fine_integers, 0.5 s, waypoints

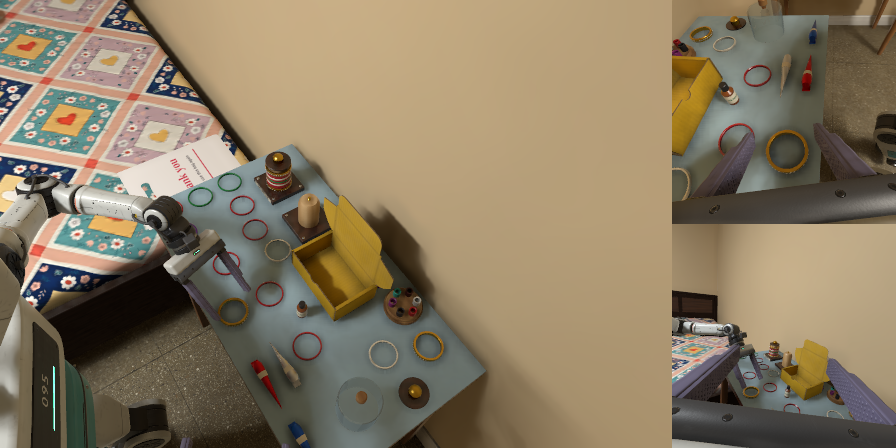R 394 -165 1126, 36 93 -7, 93 -36 0, 128. L 432 222 828, 36 -56 -74, -84 -54 0, 87. Base. Camera 438 -319 1871, 24 53 -81, 94 -32 7
39432,-16497,112642,-15377,-10523,-14334,12800,43228,22193,82784,23265,-12682,8951,8695,0,0,0

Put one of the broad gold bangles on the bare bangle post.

39429,-16497,112642,-15374,-10521,-14336,12800,43171,22209,81209,23294,-12684,8950,8695,0,1,0
